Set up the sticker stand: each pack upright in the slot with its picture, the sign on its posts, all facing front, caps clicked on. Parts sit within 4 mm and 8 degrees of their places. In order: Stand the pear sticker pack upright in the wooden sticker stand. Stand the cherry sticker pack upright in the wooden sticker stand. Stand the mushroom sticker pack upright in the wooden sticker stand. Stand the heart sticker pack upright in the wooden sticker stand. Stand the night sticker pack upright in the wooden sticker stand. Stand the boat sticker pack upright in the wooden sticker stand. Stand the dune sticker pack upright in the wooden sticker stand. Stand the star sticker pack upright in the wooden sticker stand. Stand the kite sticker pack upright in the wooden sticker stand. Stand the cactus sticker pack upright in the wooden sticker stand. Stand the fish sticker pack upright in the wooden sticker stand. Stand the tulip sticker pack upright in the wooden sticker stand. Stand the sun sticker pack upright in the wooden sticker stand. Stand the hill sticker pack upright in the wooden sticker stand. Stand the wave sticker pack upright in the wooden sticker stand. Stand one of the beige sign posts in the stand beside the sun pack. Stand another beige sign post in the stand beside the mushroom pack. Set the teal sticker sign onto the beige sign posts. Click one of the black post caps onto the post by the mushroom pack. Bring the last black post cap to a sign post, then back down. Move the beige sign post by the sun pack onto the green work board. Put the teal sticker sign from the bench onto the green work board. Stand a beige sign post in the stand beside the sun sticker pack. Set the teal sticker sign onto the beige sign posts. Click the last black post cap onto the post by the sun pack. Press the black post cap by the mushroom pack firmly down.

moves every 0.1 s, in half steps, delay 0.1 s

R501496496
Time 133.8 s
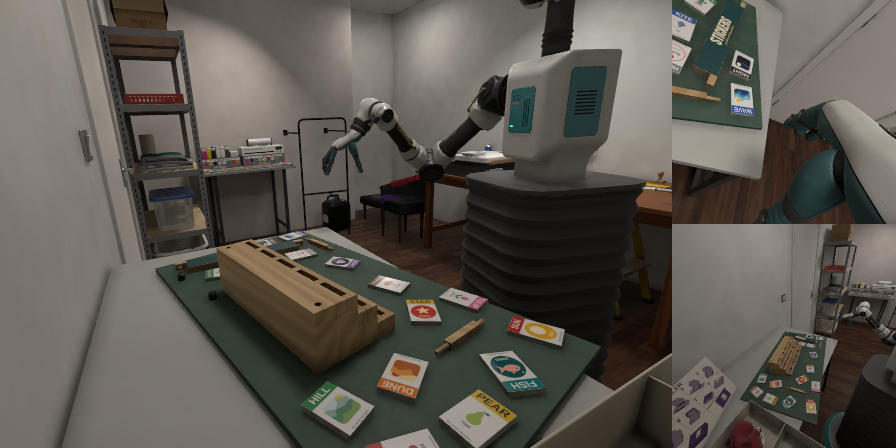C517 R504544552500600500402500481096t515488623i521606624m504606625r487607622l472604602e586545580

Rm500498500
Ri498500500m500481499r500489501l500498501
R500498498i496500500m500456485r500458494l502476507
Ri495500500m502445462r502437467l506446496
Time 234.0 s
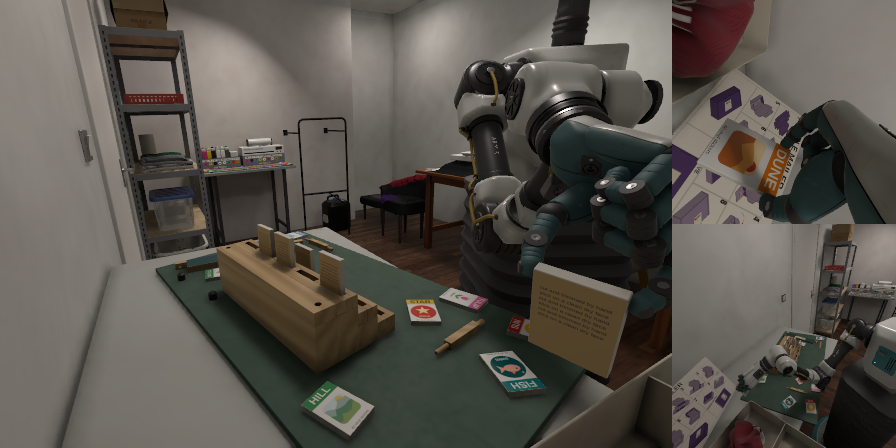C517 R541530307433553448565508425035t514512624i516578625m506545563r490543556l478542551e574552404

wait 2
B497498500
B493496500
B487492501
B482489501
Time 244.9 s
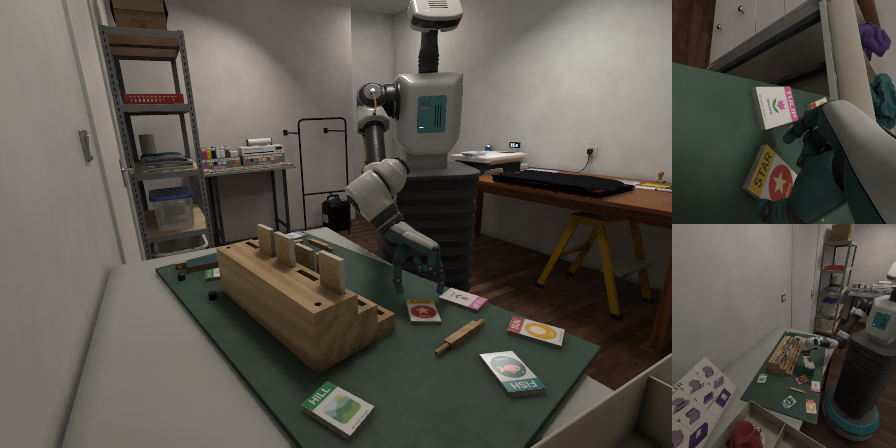C517 R538587413498594466600499493043t515507624i515587625m506543574r490540566l479539559e529556504

R502522500500500500500
R501514502
R501508502
hold
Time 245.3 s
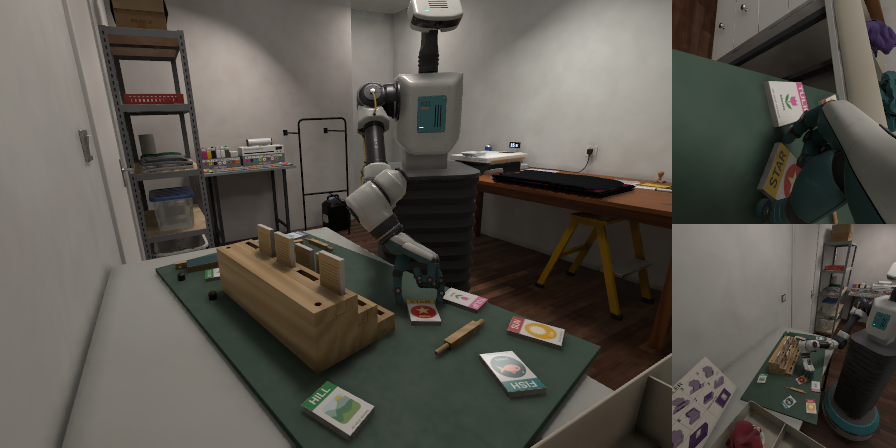C517 R538592413498594466600499493043t515507624i515587625m506543574r490540566l479539559e529556504

hold
Rt500505500i500494500
R502498500502500499500t501502500i500498500
Rt501507500i500494500m500500499r500500499l500501499
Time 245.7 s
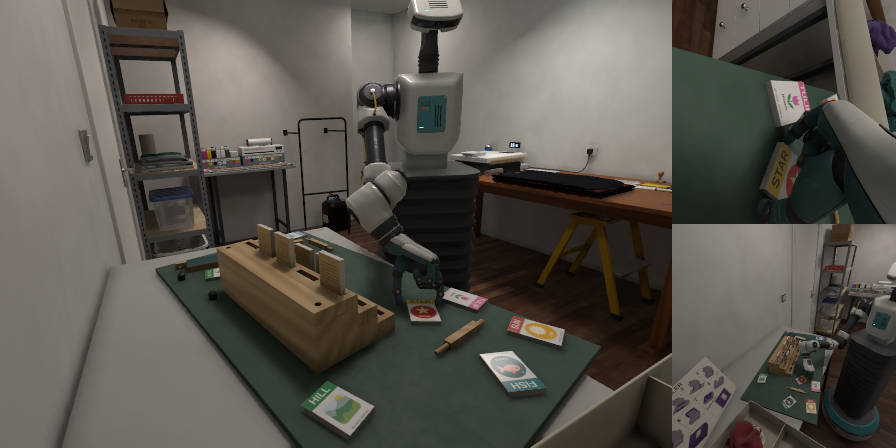C517 R538592413498594467600499493041t515507624i515584625m506543574r490540566l479539559e529556504

R502498500504500499500t501514499i501489499m500500497r500500497l500500498
R504498501t501517499i501486499l501500497
R504500501504500499500t501516499i501487499m500500497r500500497l501500497
Rt502516498i501486498m500500497r500500497
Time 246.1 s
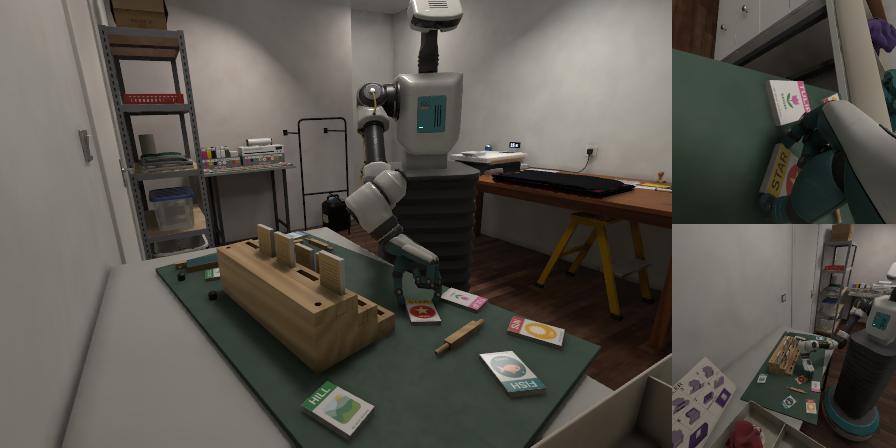C517 R538592413498595468600499493034t514512624i515578625m506543571r490540563l479539556e529555503

Rm500500497r500500497l500500498
Rt502517498i501486498m500500497r500500497l500500498
Rm500500497r500500497l500501498
hold
R504496501m500500497r499501498l500501498
R504490501
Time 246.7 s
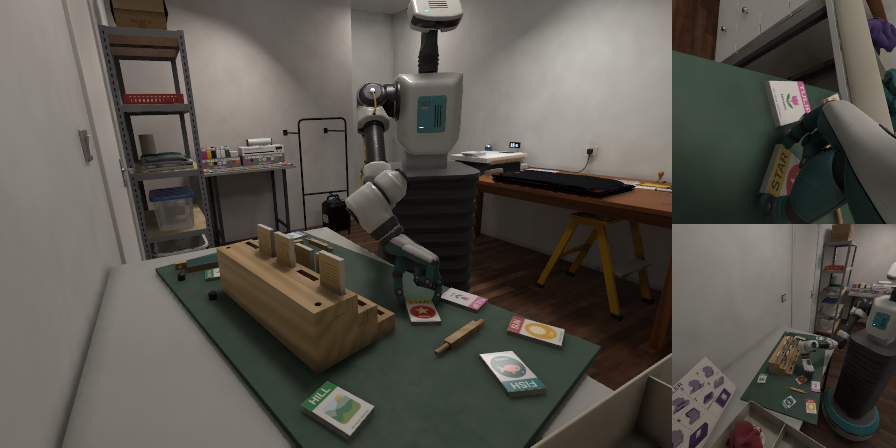C517 R538592413498595469600499493034t514512624i515578625m506543566r491540558l479540553e529555503

R501478502500502500500
R500466502500506500500t501516498m500501499r500501499l500501499
R493458502500518498500
R489456503501532494500
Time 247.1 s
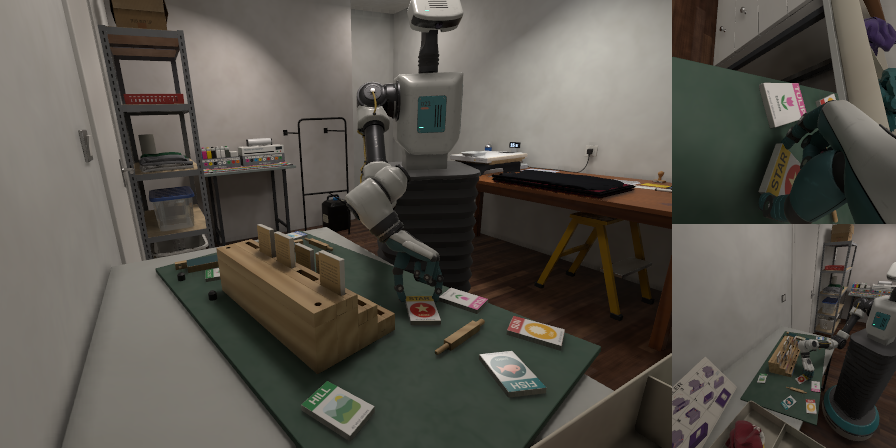C517 R538588413498595469600499490034t515513624i515578625m506544564r490541557l478541551e529555503

R480456507502548492500m500501499r500501499
R475458508503562488500
R469458509503570486500
R465458509502572484500
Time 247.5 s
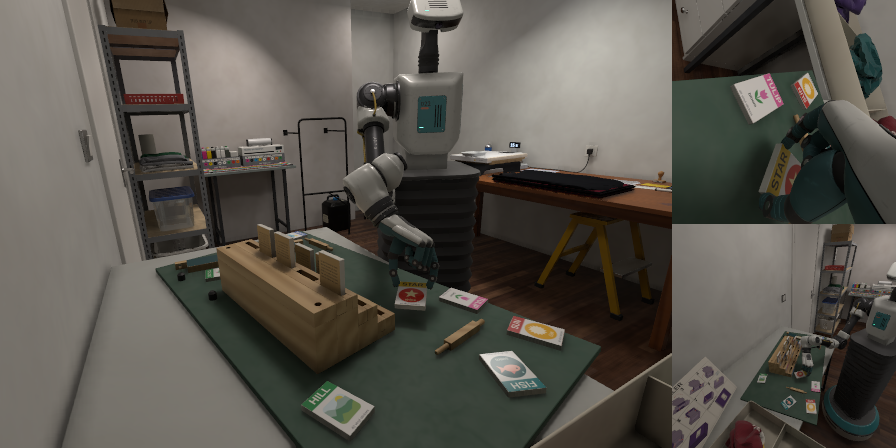C517 R533580414494596473590494458034t515513624i515578625m506545563r490542556l478541551e528559509

R460460512500572484500
R458462512500574484500
R454462511500574484500
R454464511498574483500
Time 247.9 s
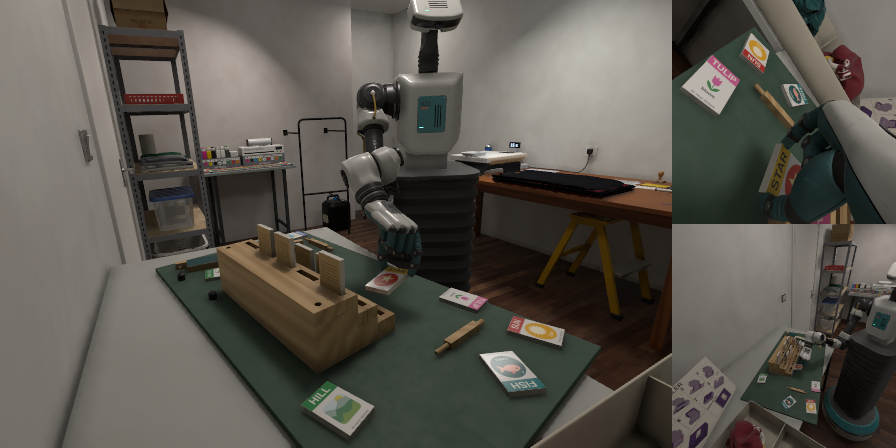C517 R525573416493597477559485420034t515513624i515578625m506545562r490542556l478541551e529563515

R451466512496572483500
R453468513494572482500
R453470513494572482500
R453472513493574480500
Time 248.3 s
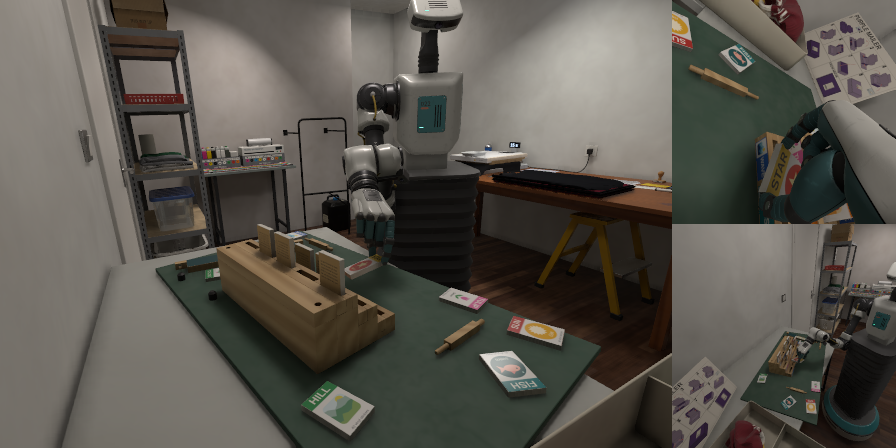C517 R515567418494597478513479403034t515513624i515578625m506545562r490542556l478541551e532564518

R453472513491572479500
R455472515487570478500
R454472517485572480500
R454472517485572480500
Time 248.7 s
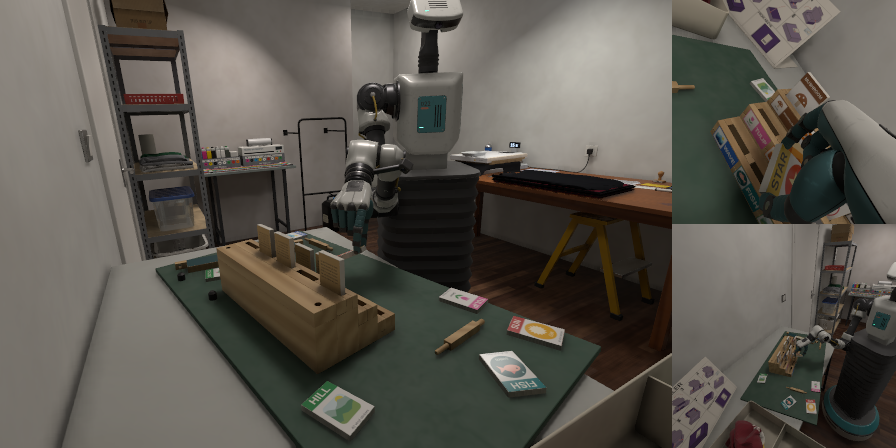C517 R505562421497596472458474413034t515513624i515578625m506545562r490542556l478541551e534565520

R452472519482572481500
R449470520479570484500
R446470523476570488500
R445470523476570490500t499516498r500501500
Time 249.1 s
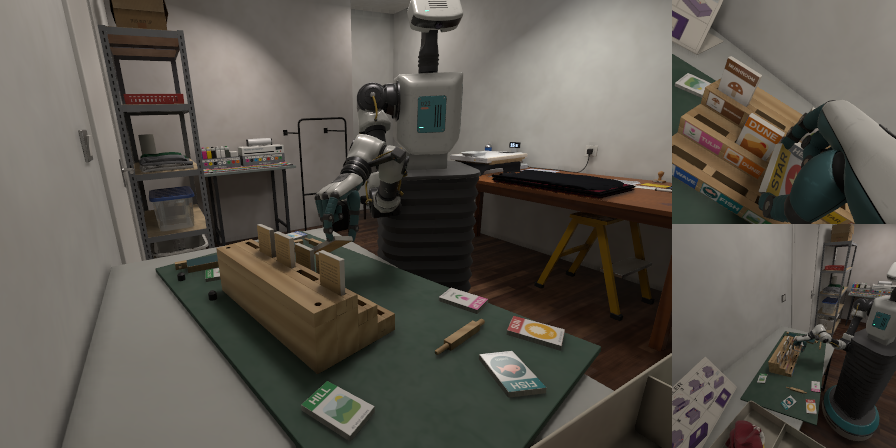C517 R496557423494593464424472441034t515513624i515578625m506545562r490542556l478541551e535565519

R443470522473570491500
R443472522471570493500
R445474521470568494500
R450476518468568496500
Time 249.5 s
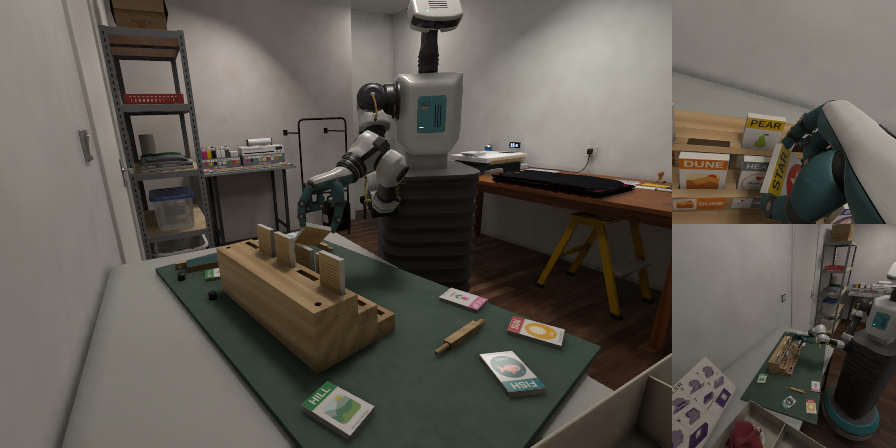C517 R484552427480586453405471487034t513513624i515579625m506545562r490543556l478541551e532564517

R455482515468568498500t502516498
R458490512466568497500
R461496508464566497500
R466502506461564498500
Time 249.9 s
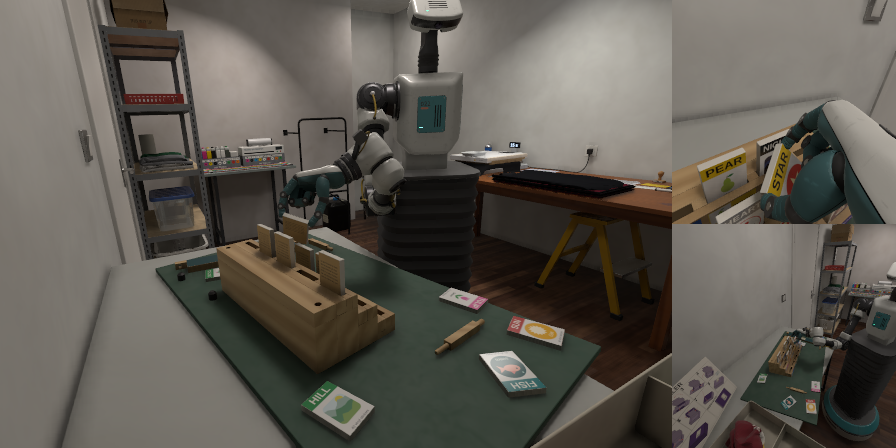C517 R474549429459576449410476536034t513513624i515579625m506545562r490543556l478541551e529561511

R472508505465558499500
R478512505469550500500
R484516504477538502500
R491524504485524502500
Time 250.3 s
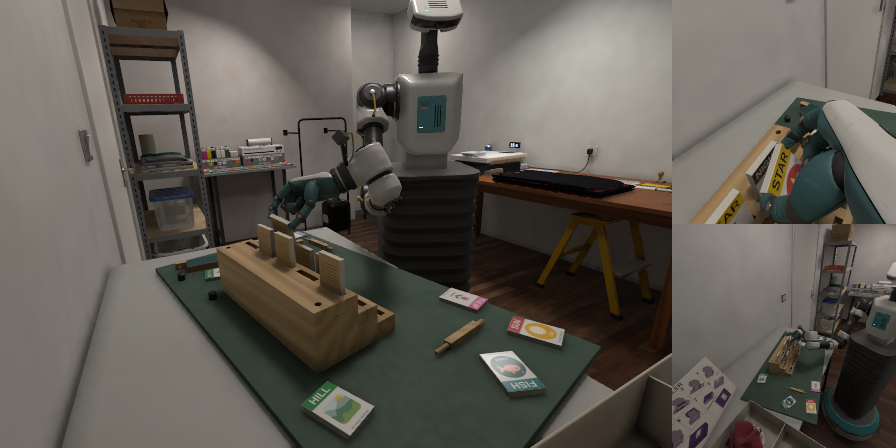C517 R467551430441565452430488570034t514513624i515579625m506545562r490543556l478541551e526557506

R497522503491512502500
R501516502
R501508502
hold
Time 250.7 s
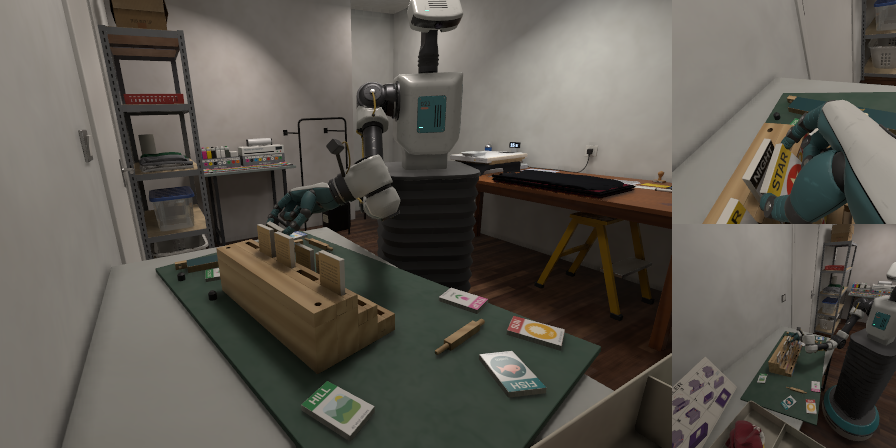C517 R466555430436561453436491576034t514513624i515579625m506545562r490543556l478541551e526557506

hold
hold
R501496502499504496500
R501496502498506491500
R502502500
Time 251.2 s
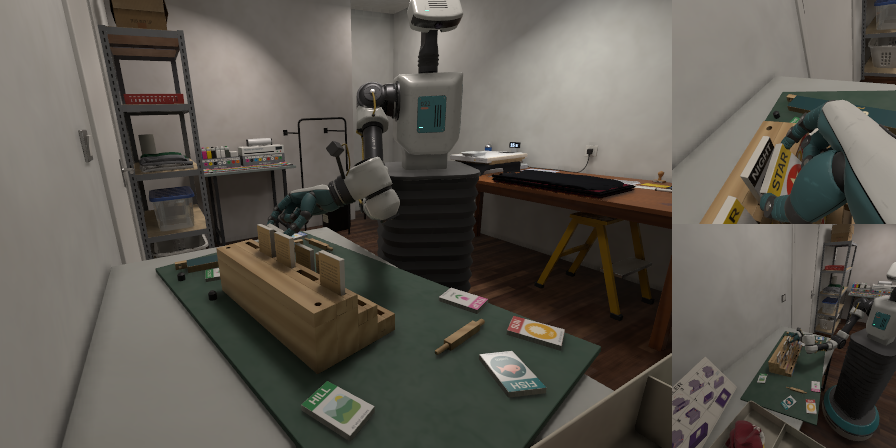C517 R466556430437563454437493577034t514513624i515579625m506545562r490543556l478541551e526557505

R502508500
R502510500t503516498
R500506500
R498504500
